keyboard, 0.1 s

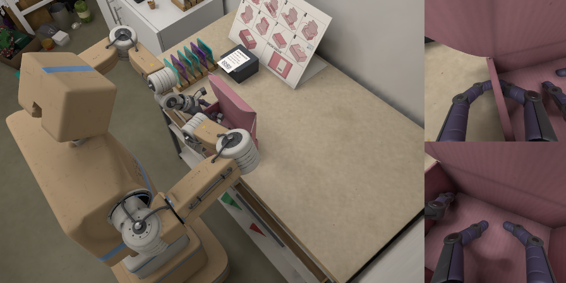R -56 1100 718, 36 75 55, 84 0 -54, 26, tips 0 -21 146, 0 22 147. L -109 1093 824, 61 75 26, 40 0 -92, 4, tips 0 10 143, 0 -10 144. Base. Camera 1968, -9 84 53, 99 11 0

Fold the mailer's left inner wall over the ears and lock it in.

R> z18 L> d1 f3 w1 i1 l2 x4 index 0 1 -1
